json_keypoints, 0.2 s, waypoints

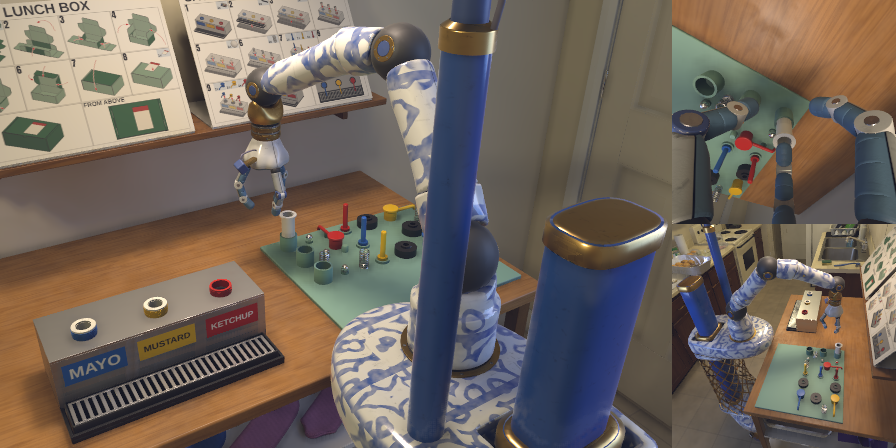R 574 59 163, 0 1 -100, 100 -2 0, 56, tips 0 -35 146, 31 18 147, -32 18 147. Base. Camera -550 630 790, 73 -49 -47, -54 -84 2
{"arm": {"points": [573.7, 58.4, 282.6, 536.4, 60.1, 162.4, 612.1, 58.8, 162.8], "thumb": [0.0, -35.5, 146.1], "index": [30.9, 17.7, 146.6], "middle": [-31.5, 18.2, 146.7]}, "base": [0.0, 0.0, 0.000]}

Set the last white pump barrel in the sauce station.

{"arm": {"points": [598.6, 15.0, 278.5, 562.1, 16.2, 158.1, 637.8, 15.0, 158.9], "thumb": [0.0, -35.3, 146.1], "index": [31.5, 18.2, 146.5], "middle": [-31.7, 18.2, 146.6]}, "base": [-0.1, -0.2, 0.000]}
